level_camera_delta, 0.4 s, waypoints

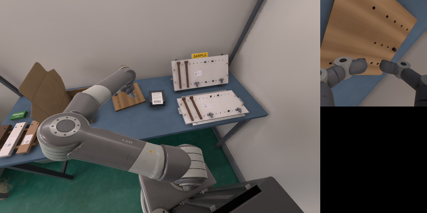R -249 637 627, -25 87 43, -69 -47 54, 19, tips 0 -23 158, 30 124 157, 0 20 160, -30 125 157. Base. Head -23 53. Camera 746, 0 79 61, 100 0 0

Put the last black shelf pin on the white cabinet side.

R444539610468462475500t500499500i500500500m500500500r500500500 B500500500 E501500
